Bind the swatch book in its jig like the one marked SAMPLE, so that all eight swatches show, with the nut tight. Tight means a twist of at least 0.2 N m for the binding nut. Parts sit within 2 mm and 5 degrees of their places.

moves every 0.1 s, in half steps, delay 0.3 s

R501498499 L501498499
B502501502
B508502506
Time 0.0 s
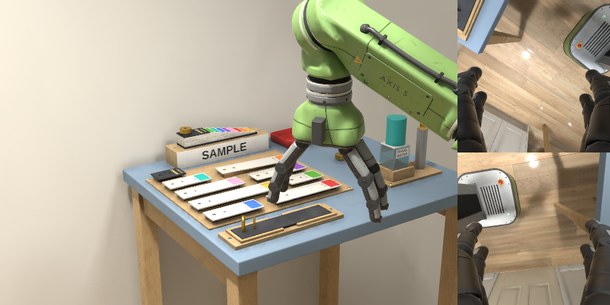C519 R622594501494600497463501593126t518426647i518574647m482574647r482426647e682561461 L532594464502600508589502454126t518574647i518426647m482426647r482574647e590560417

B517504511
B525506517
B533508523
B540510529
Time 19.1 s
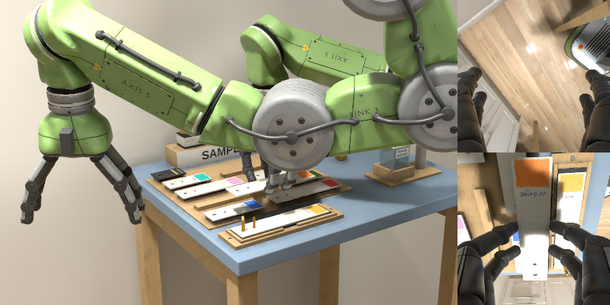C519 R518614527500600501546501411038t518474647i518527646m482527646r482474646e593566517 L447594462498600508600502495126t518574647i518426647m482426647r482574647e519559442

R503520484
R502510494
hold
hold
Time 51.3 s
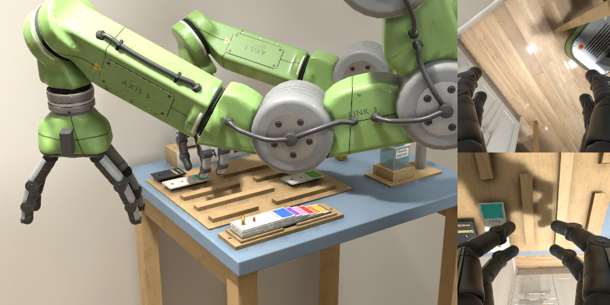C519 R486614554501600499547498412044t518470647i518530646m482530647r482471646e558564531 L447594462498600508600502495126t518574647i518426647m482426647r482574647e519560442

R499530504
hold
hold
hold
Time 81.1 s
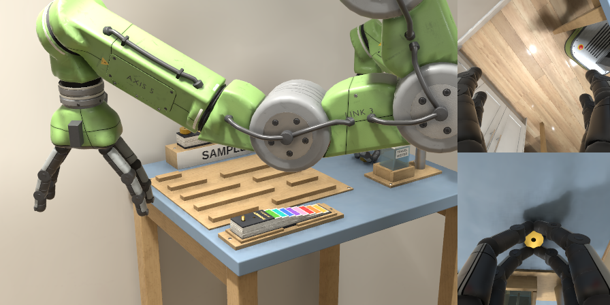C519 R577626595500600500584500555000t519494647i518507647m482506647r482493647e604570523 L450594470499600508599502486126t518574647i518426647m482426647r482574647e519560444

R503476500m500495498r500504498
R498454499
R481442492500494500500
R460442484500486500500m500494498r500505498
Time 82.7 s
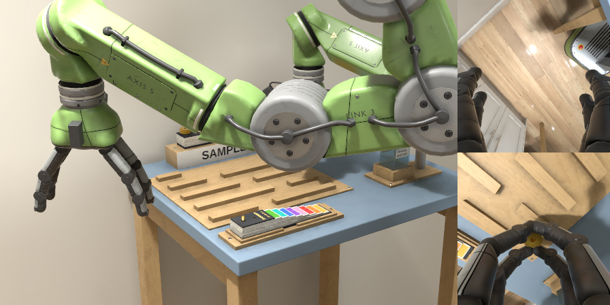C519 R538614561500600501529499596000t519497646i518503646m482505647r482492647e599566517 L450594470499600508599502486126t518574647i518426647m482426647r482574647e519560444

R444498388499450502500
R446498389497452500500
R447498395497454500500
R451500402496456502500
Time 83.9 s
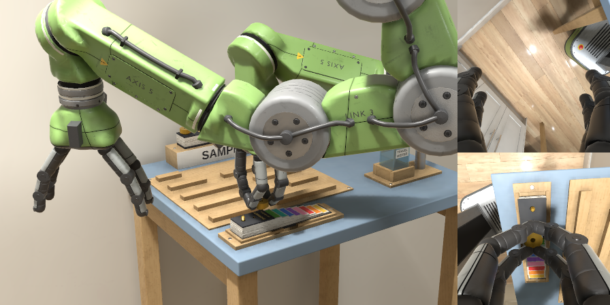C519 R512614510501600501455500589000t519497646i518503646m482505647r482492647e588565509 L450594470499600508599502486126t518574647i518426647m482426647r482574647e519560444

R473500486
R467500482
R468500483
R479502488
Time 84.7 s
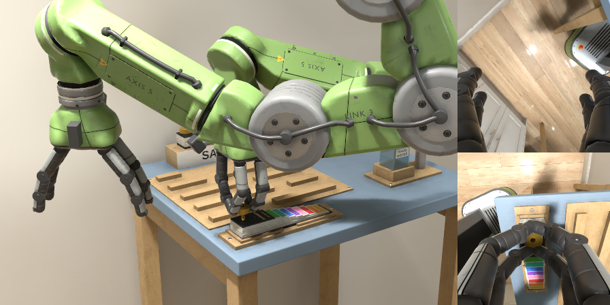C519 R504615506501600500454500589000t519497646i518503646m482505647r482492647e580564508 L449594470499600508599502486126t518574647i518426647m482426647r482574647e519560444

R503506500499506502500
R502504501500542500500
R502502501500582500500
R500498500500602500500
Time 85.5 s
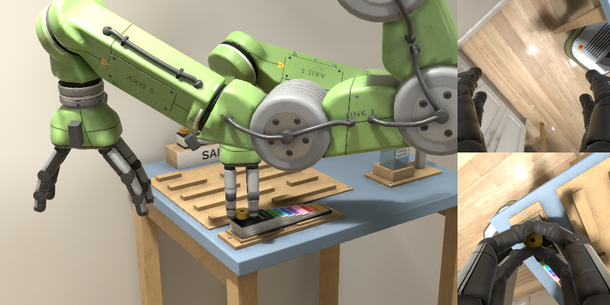C519 R504616506500600500502500600000t519494647i518505647m482504647r482494646e580568508 L450594470499600508599502486126t518574647i518426647m482426647r482574647e519560444

R502498501502608501500t499505498i500494498m500495498r500503499
R502498501502608501500
R500498500500608500500t500506498i500493497m500494497r500503499
R500498500500608500500
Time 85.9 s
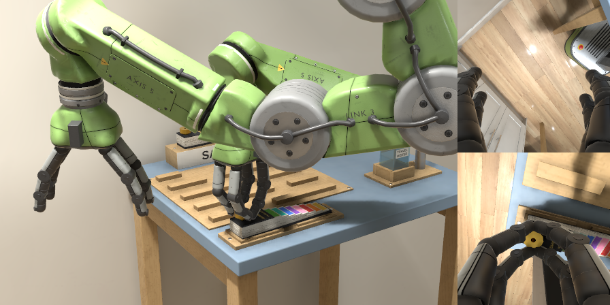C519 R504616506500600499578500563000t519494647i518506647m482504647r482495646e579571508 L450594470499600508599502486126t518574647i518426647m482426647r482574647e519560444

R500500500500606500500e496506502
R500500500500606500500m500493497
R503500500500608500500
R503500500500608500500
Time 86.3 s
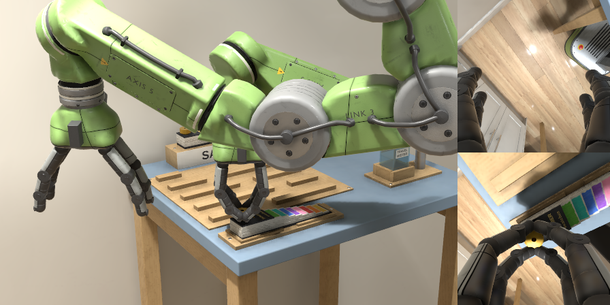C519 R504616506500600500600500499000t519495647i518507647m482505647r482495646e578575508 L450594470499600508599502486126t518574647i518426647m482426647r482574647e519560444

R502498501500606500500e496504499
R502498501500606500500e497496500
R500500500500608500500
R501500498500608500500e497498500 Le500502500
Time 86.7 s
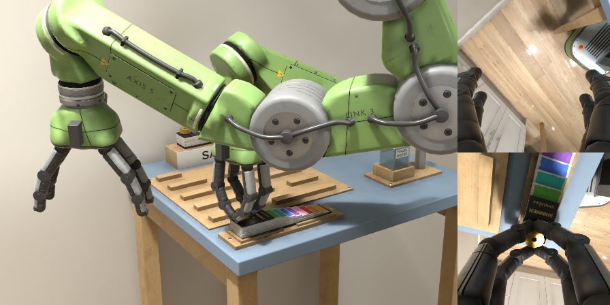C519 R504616506500600500563500423000t519495647i518507647m482506648r482494646e578577508 L450594470499600508599502486126t518574647i518426647m482426647r482574647e519560444

R501498498500606500500
R503500500498606499500r500505498
R500498500500608500500
R500498500500608500500
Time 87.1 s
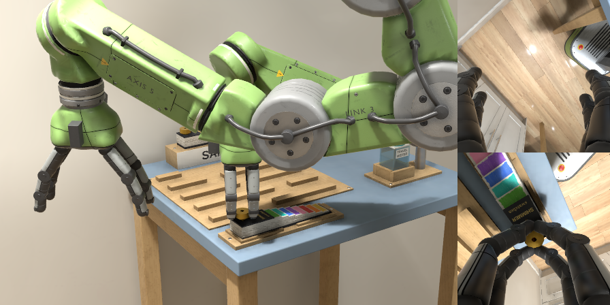C519 R504616506500600500500500400000t519495648i518507647m482506648r482494646e577577508 L450594470499600508599502486126t518574647i518426647m482426647r482574647e519560444

R500498500500606500500
R502498501500606500500
R502498501500608500500
R502498501500608500500
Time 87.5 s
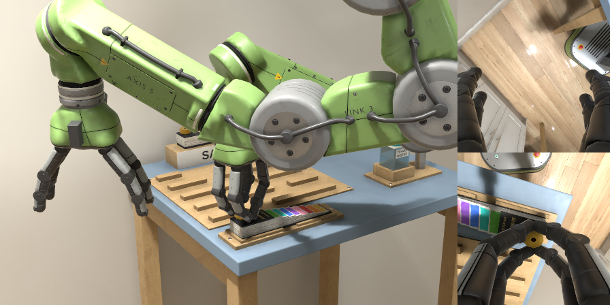C519 R504616506500600500423500436000t519494648i518506647m482506648r482494646e577579508 L450594470499600508599502486126t518574647i518426647m482426647r482574647e519560444

R500498500500606500500
R503500500500606500500
R503500500502600501500
R503498500502564501500
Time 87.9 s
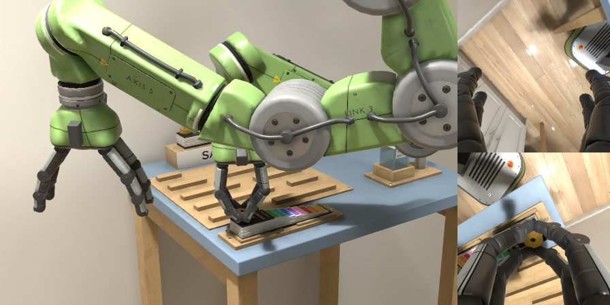C519 R504616506501600500400501498000t519494648i518506647m482506648r482494646e576582508 L450594470499600508599502486126t518574647i518426647m482426647r482574647e519560444

R503498500500526500500
hold
hold
R503500500500476500500r500505498
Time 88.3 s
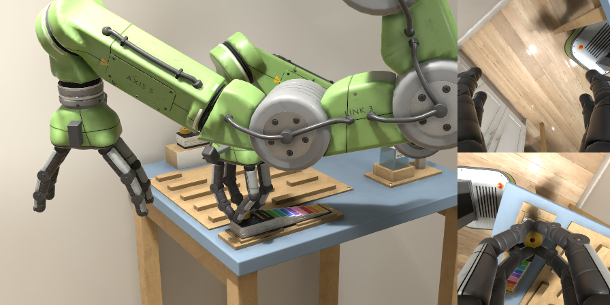C519 R504616506500600500421500561000t519494648i518506647m482506648r482494646e576582508 L450594470499600508599502486126t518574647i518426647m482426647r482574647e519560444

R503500500500448500500t499502498i500496498m500496498r500502499
R502498501500420500500t499496499i500503499m500503499r500496500
R502498501499400502500t499492499i500507499m500509499r500492500
R503498500499390502500t500492500i500507500m500511500r500492500
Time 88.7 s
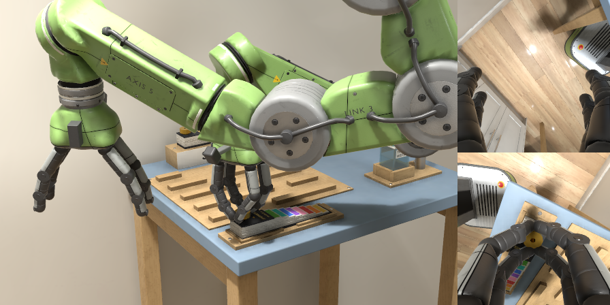C519 R504617506501600500418501557000t519495648i518507647m482506648r482494646e576581508 L450594470499600508599502486126t518574647i518426647m482426647r482574647e519560444

R503500500500388500500t500493500m500510500r500494500
R503500500500388500500t500497500i500503500m500504500r500498500
R502498501500390500500m500501500
R503498500500390500500t500501500m500499500
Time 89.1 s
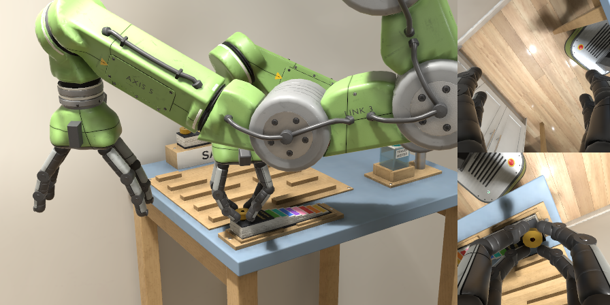C519 R504617506500600500402500482010t518487647i518513647m482513646r482486646e577579508 L450594470499600508599502486126t518574647i518426647m482426647r482574647e519560444

R503498500499388502500
R503500500499388502500
R502500501500388500500
R502498501500388500500
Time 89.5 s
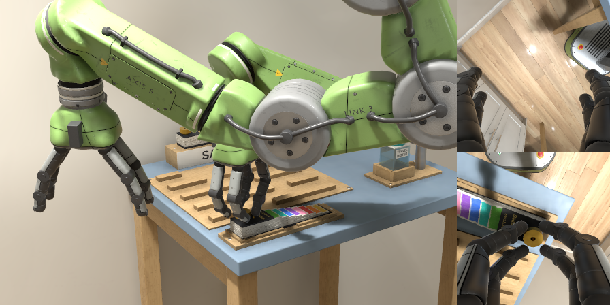C519 R504617506500600500437500423014t518485647i518514646m482515646r482485646e577576508 L450594470499600508599502486126t518574647i518426647m482426647r482574647e519560444

R503498500500388500500
R504500501500388500500
R503498500499388502500
R503498500499388502500
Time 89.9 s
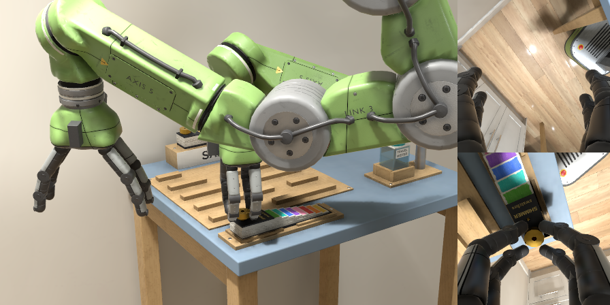C519 R504617506501600500524500403013t518486647i518515646m482515646r482485646e578573508 L450594470499600508599502486126t518574647i518426647m482426647r482574647e519560444

R502498501500388503500
R503500500500388500500
R503498500500388500500
R503498500499388502500
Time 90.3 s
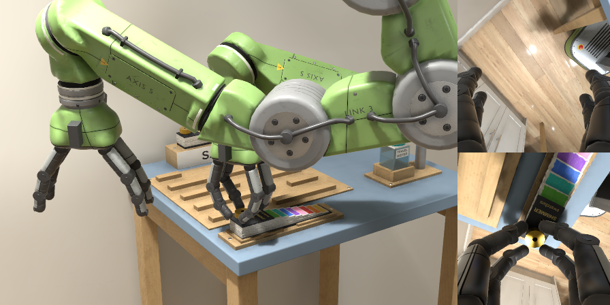C519 R504617506500600500587499451013t518486647i518515646m482515646r482485646e579570508 L450594470499600508599502486126t518574647i518426647m482426647r482574647e519560444

R504500501499388502500
R502498501499390502500
R502498501502390501500
R503498500500388500500
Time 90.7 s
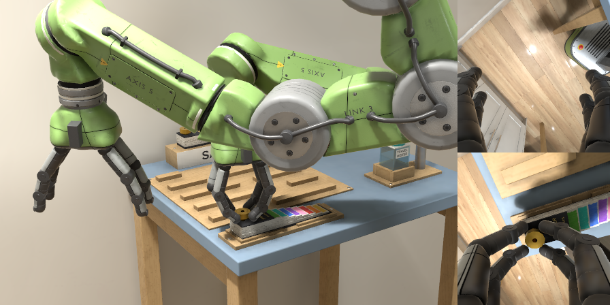C519 R504617506501600500598499520013t518486647i518515646m482515646r482485646e580566508 L449594470499600508599502486126t518574647i518426647m482426647r482574647e519560444

R503500500500388500500
R502500501499388502500
R503500500499388502500
R504498501499388502500e502492501
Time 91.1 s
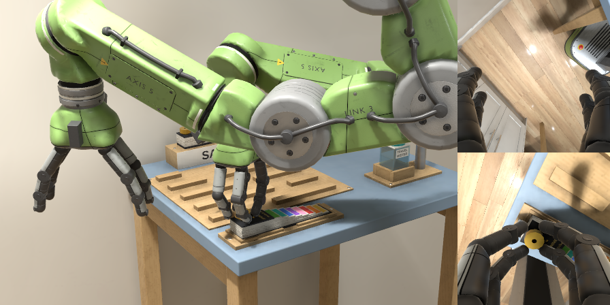C519 R504617506501600500543500590013t518486647i518515646m482515646r482485646e580563508 L450594470499600508599502486126t518574647i518426647m482426647r482574647e519560444

R503498500500396500500
R502498501500434500500
hold
R503498500500496500500
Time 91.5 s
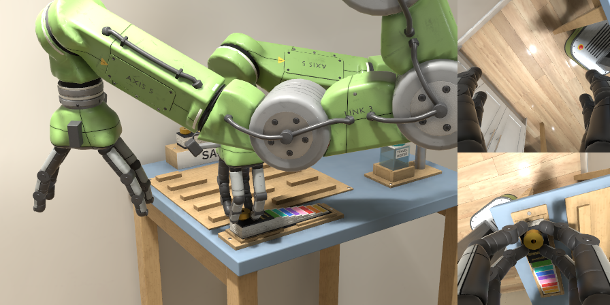C519 R504617506500600500464500593013t518486647i518515646m482515646r482485646e581560508 L450594470499600508599502486126t518574647i518426647m482426647r482574647e519560444

hold
hold
R504500501500504500500t500503500i500498500m500498500r500503500
R503500502500510500500t500505500i500495500m500496500r500505500
R502500501500526500500t500505500
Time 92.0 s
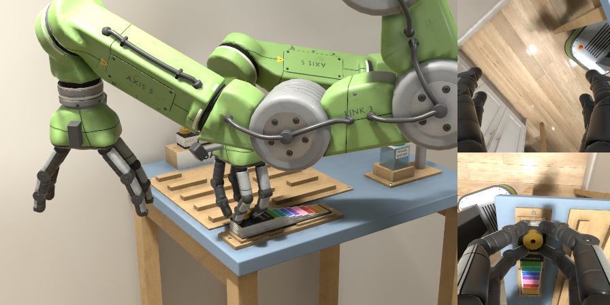C519 R504617506500600500446500584013t518486647i518515646m482515646r482485646e581559508 L450594470499600508599502486126t518574647i518426647m482426647r482574647e519560444

R503498500500544500500t500505500i500495500m500496500r500505500
R503498500500572500500t500505500i500495500m500496500r500505500
R503498500502598501500t500505500i500495500m500496500r500505500
R502498501502610501500i500495500m500496500r500505500
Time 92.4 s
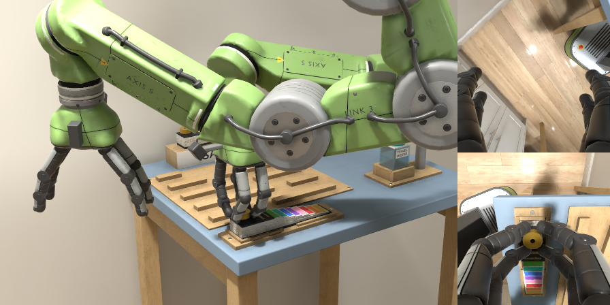C519 R504617506501600500454500589005t518490647i518511647m482512646r482489647e581559509 L450594470499600508599502486126t518574647i518426647m482426647r482574647e519560444

R502498501500612500500t500500499m500495500
R500500500500612500500t500505498i500494497m500495498r500506498
R500500500500612500500t500510495i500488493m500489494r500511494
R502500501502612501500t500514494i500483491m500484491r500516491
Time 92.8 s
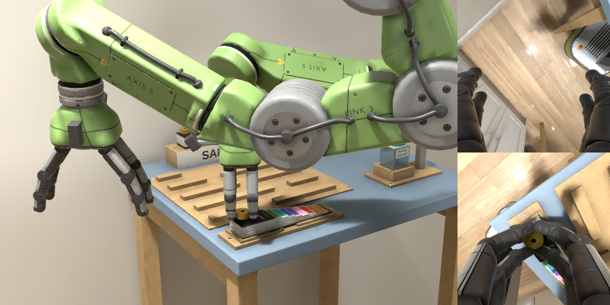C519 R504617506500600500517500599000t519494647i518507647m482509647r482493647e581563508 L450594470499600508599502486126t518574647i518426647m482426647r482574647e519560444

R502500501502612501500
R503498500500612500500
R503498500500612500500
R502498501500612500500
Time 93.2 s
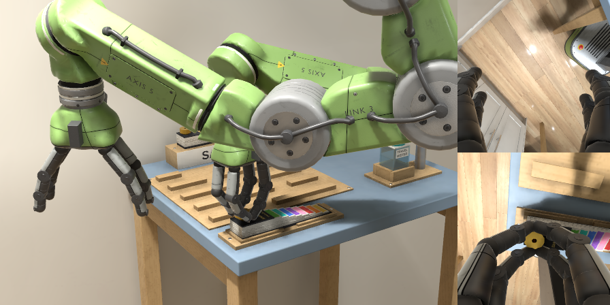C519 R504617506500600500583500555000t519495647i518506646m482508646r482496646e580567508 L450594470499600508599502486126t518574647i518426647m482426647r482574647e519560444

R502498501500612500500
R503498500500612500500
R503498500500612500500
R501500498500612500500
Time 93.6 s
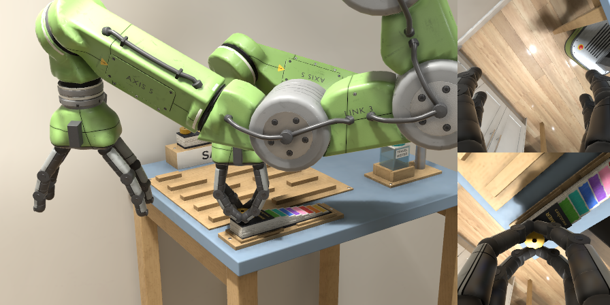C519 R504617506500600500597500477000t519495647i518506646m482507646r482496646e579571508 L450594470499600508599502486126t518574647i518426647m482426647r482574647e519560444

R501500498500612500500
R503498500500612500500
R501498498500612500500
R500498500500612500500
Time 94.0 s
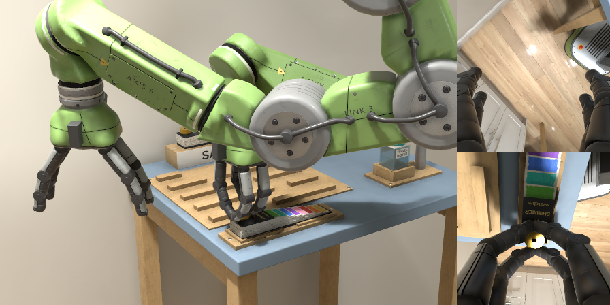C519 R504617506500600500550500413000t519495647i518506646m482507646r482496646e579575508 L450594470499600508599502486126t518574647i518426647m482426647r482574647e519560444

R500498500500612500500e493504500
R500498500500612500500e497498500
R500500500500612500500e498498499
R502500501500610500500
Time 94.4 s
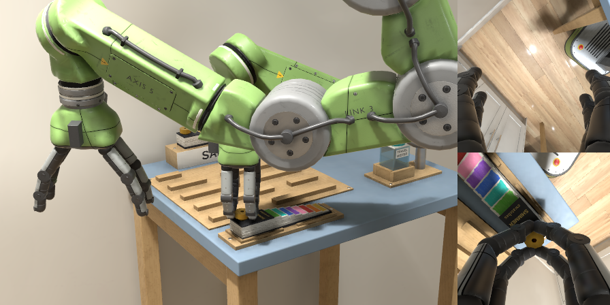C519 R504617506500600500470500404000t519495647i518506646m482507646r482496646e577578508 L450594470499600508599502486126t518574647i518426647m482426647r482574647e519560444

R502498501500610500500
R500498500500612500500
R500498500500612500500
R502500501500612500500
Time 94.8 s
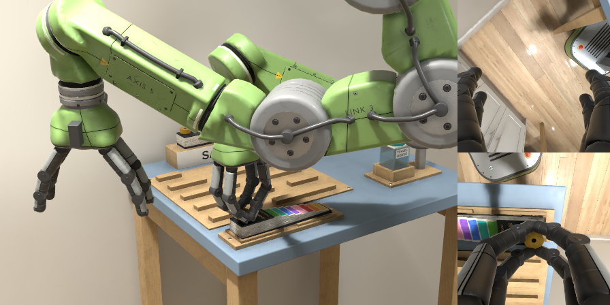C519 R504617506500600500415501447000t519495647i518506646m482507646r482496646e577578508 L450594470499600508599502486126t518574647i518426647m482426647r482574647e519560444

R503500500502606501500
R503498500502568501500
R503498500
Rt499511495i500486493m500487494r500512494
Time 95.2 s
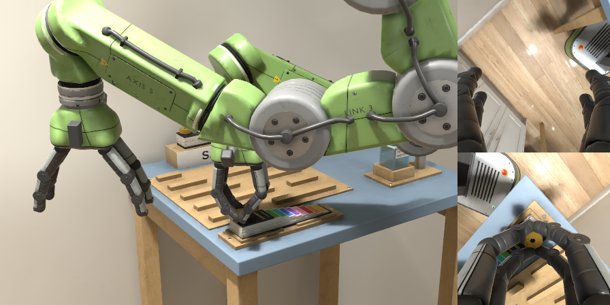C519 R504617506501600500406501535000t519495647i518506646m482507646r482496646e576581508 L449594470499600508599502486126t518574647i518426647m482426647r482574647e519560444

Rt499509496i500488495m500489496r500510496
R503498500500496500500
R503498500500478500500t500504497i500493496m500493497r500505497e502490501 Le499502502
R503500500500452500500t500497499i500502499m500501499r500496499
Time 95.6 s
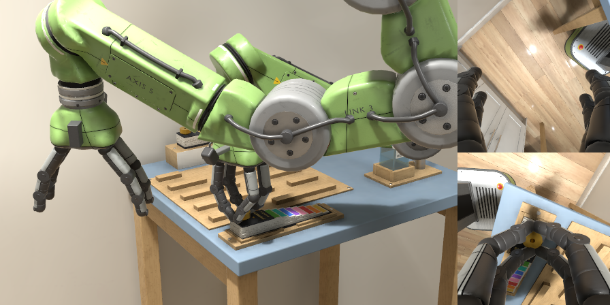C519 R504617506500600500421500561000t519495647i518506646m482507646r482496646e576582508 L450594470499600508599502486126t518574647i518426647m482426647r482574647e519560444

R503500500500422500500t500491500i500507500m500507500r500491500
R503500500499400502500t499491500i500508500r500491500
R503498500499390502500t499493501r500492501
R503498502500388500500t500497500
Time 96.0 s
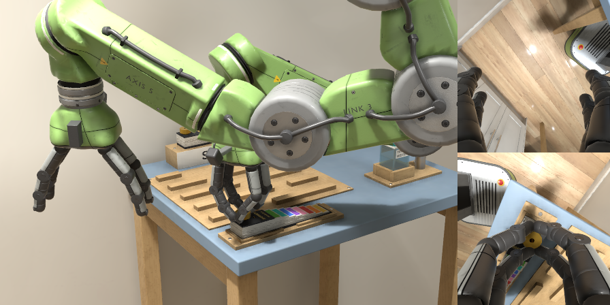C519 R504617506500600500412500547000t519494646i518507646m482507646r482494646e576581508 L449594470499600508599502486126t518574647i518426647m482426647r482574647e519560444

R502498501500390500500t500499500r500499500
R503500500500390500500t500501500 L503498500
R503498500500388500500t500501500r500501500
R503498500500388500500
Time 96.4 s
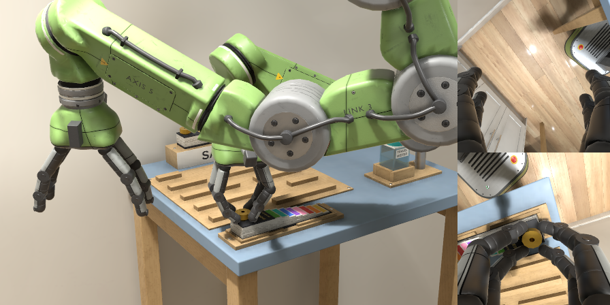C519 R504617506500600500402500482013t518485647i518514646m482514646r482485646e577579508 L450594470499600508599502486126t518574647i518426647m482426647r482574647e519560444

R502498501500388500500
R503500500500388500500
R503498500500388500500
R503498500500388500500
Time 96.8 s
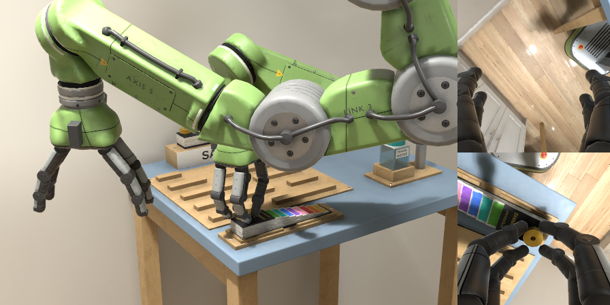C519 R504617506500600500454500411013t518486647i518515646m482514646r482485646e578576508 L450594469499600508599502486126t518574647i518426647m482426647r482574647e519560444

R503498500499388502500
R504500501499388502500
R502498501500388500500
R502498501500388500500
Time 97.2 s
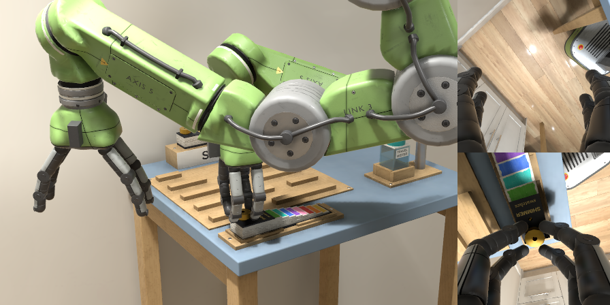C519 R504617506501600500534500406013t518486647i518515646m482514646r482485646e578572508 L450594470499600508599502486126t518574647i518426647m482426647r482574647e519560444

R503498500499390502500
R504500501499390502500
R503500500500388500500
R502498501500388500500
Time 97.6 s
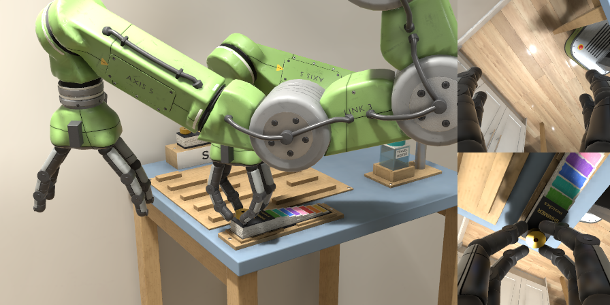C519 R504617506501600500592499460013t518486647i518515646m482514646r482485646e579569508 L450594470499600508599502486126t518574647i518426647m482426647r482574647e519560444

R503498500499388502500
R503498500499388502500
R503498500499388502500
R503500502499388502500
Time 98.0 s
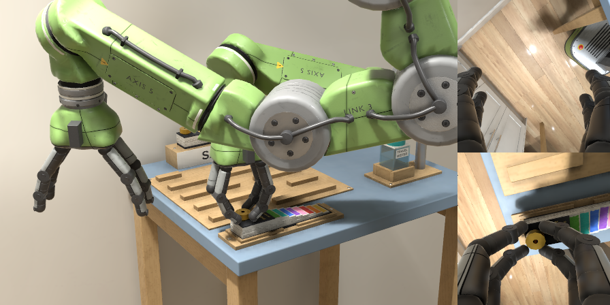C519 R504617506501600500592499540013t518486647i518515646m482514646r482485646e580566508 L450594470499600508599502486126t518574647i518426647m482426647r482574647e519560444

R503500502500388500500
R503498500502388501500
R503498500499388502500
R503498500499396502500
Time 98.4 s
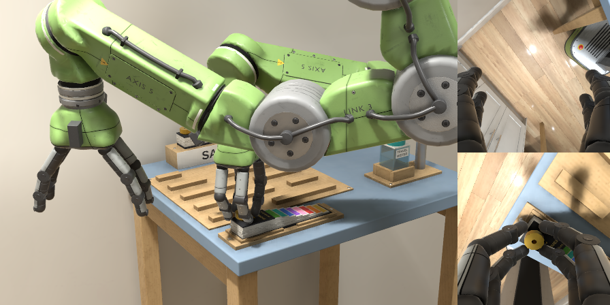C519 R504617506501600500543500590013t518486647i518515646m482514646r482485646e580562509 L450594469499600508599502486126t518574647i518426647m482426647r482574647e519560444

R502498501500434500500
hold
R503500500500496500500
hold
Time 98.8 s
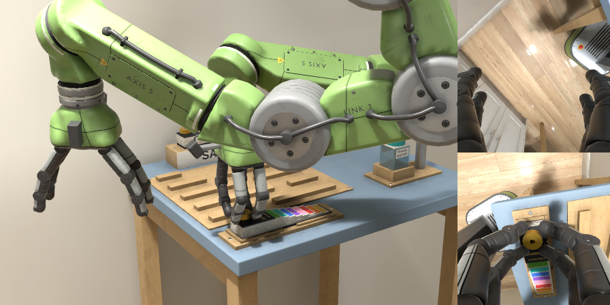C519 R504617506500600500456500590013t518486647i518515646m482514646r482485647e581559509 L450594469499600508599502486126t518574647i518426647m482426647r482574647e519560444

R503498500t500503500i500498500m500498500r500503500
R503498500500506500500t500505500i500496500m500495500r500505500
R502498501500512500500t500505500i500496500r500505500
R502498501500524500500t500505500i500496500m500495500r500505500
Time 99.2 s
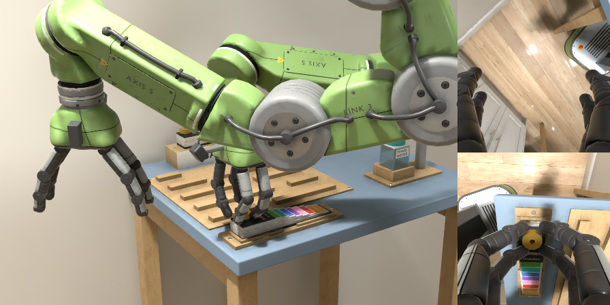C519 R504617506500600500446500584013t518486647i518515646m482514646r482485647e581559508 L450594470499600508599502486126t518574647i518426647m482426647r482574647e519560444

R502498501500542500500t500505500i500496500m500495500r500505500
R503500500500572500500t500505500i500496500m500495500r500506500
R503500500502598501500t500500499i500495500
R502500501502610501500t500499499i500495500m500500499r500504499
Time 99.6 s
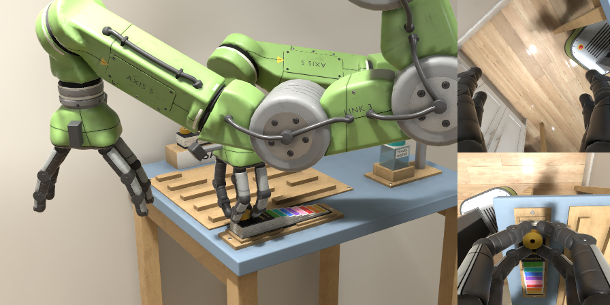C519 R504617506501600500454500589004t518491647i518511646m482510646r482489647e581559508 L450594469499600508599502486126t518574647i518426647m482426647r482574647e519560444

R500500500500612500500t500505498i500495498m500493497r500507497
R500500500500612500500t500511496i500490494m500486493r500513493
R500498500500612500500t500514494i500486492m500481491r500517491
R502498501500612500500m500482491
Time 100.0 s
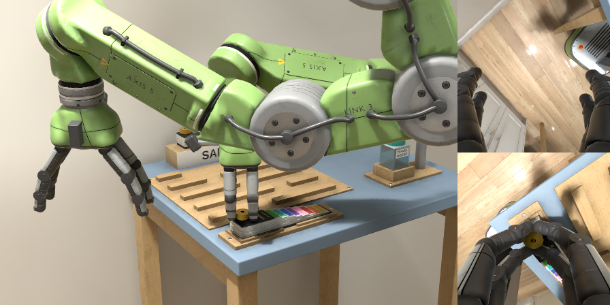C519 R504617506500600500516500599000t519492647i518507647m482508647r482493647e581562508 L450594469499600508599502486126t518574647i518426647m482426647r482574647e519560444

R502498501502612501500r500515492
R502498501502612501500
R503498500500612500500
R503498500500612500500
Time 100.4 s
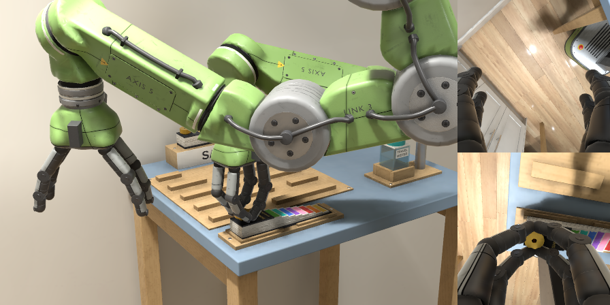C519 R504617506501600499583500555000t519495646i518506646m482507646r482496646e580566509 L450594470499600508599502486126t518574647i518426647m482426647r482574647e519560444

R500498500500612500500
R501500498500612500500
R503498500500612500500
R503498500500612500500
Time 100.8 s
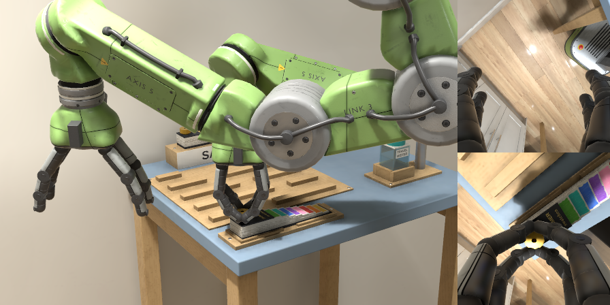C519 R504617506500600500597500477000t519495646i518506646m482507646r482496646e580570508 L450594469499600508599502486126t518574647i518426647m482426647r482574647e519560444

R501498498500612500500
R501500498500612500500
R501500498500612500500
R501498498498612499500
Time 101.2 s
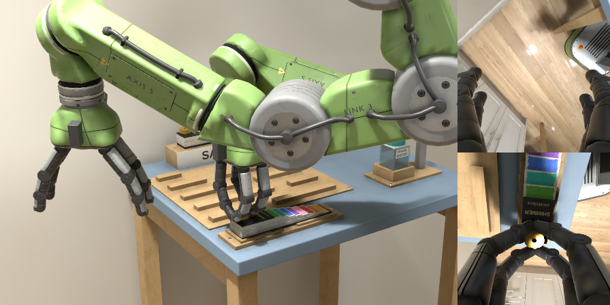C519 R504617506500600500550500413000t519495646i518506646m482507646r482496646e579574508 L450594470499600508599502486126t518574647i518426647m482426647r482574647e519560444

R500498500498612499500
R500500500500612500500
R503500500500612500500
R503498500500612500500
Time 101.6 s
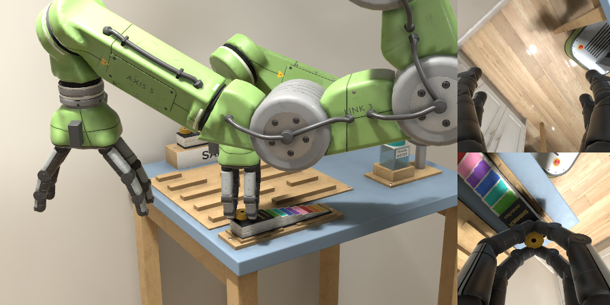C519 R504617506500600500471500404000t519495646i518506646m482507646r482496646e578577508 L450594470499600508599502486126t518574647i518426647m482426647r482574647e519560444

R500498500500612500500
R500498500500612500500
R500498500500612500500
R502500501500612500500
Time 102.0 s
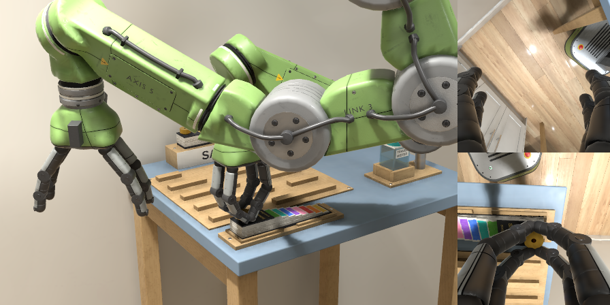C519 R504617506500600500410500456000t519495646i518506646m482506646r482496646e577580508 L450594469499600508599502486126t518574647i518426647m482426647r482574647e519560444

R503498500500604500500
R504498501500566500500
R506500499500526500500
Rt499507497i500490495m500486493r500512494
